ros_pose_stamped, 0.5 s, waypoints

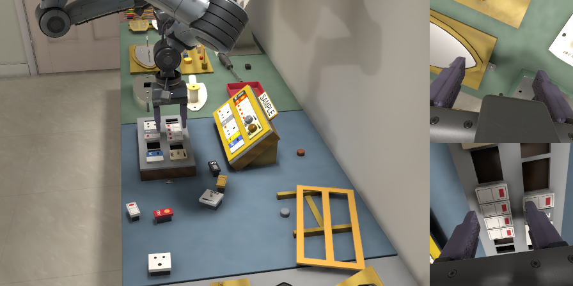R 230 -138 84, 0 0 -100, -100 5 0, 62. L 293 357 151, 10 14 -99, 14 -98 -12, 94. Base. Camera 80 -1340 789, 19 82 -54, 97 -23 0
right_pose: {position: {x: 0.2303, y: -0.1385, z: 0.0836}, orientation: {x: -0.689, y: 0.725, z: 0.001, w: 0.002}}
right_gripper: {position: 0.0618}
left_pose: {position: {x: 0.2927, y: 0.3572, z: 0.1514}, orientation: {x: -0.994, y: -0.064, z: -0.054, w: 0.066}}
left_gripper: {position: 0.0936}
base: {forward: 0.0000, left: 0.0000, turn_left: 0.000}

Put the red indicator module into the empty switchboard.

right_pose: {position: {x: 0.1876, y: -0.3256, z: 0.0773}, orientation: {x: -0.721, y: 0.693, z: 0.001, w: 0.002}}
left_pose: {position: {x: 0.2925, y: 0.3566, z: 0.1514}, orientation: {x: -0.994, y: -0.065, z: -0.054, w: 0.066}}
base: {forward: -0.0001, left: 0.0000, turn_left: 0.000}
